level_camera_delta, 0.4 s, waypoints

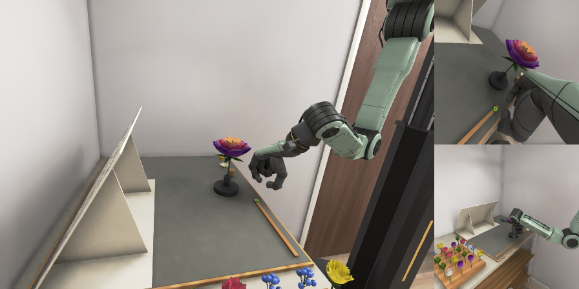R 175 308 586, 1 100 0, -57 1 82, 9, tips 22 36 128, 24 75 130, 8 52 88, -13 49 79. Base. Camera 391, 3 31 95, 100 -9 0

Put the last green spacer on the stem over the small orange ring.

R490543510500510501501t500501500i500501500m501500501r500500501 B500500500
